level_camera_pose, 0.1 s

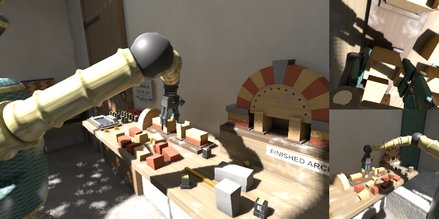R 4 316 1055, -10 98 15, -82 0 -58, 61. Camera 1246, -2 23 97, 100 7 0
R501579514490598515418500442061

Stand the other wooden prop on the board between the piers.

R501579514490598515418500442076
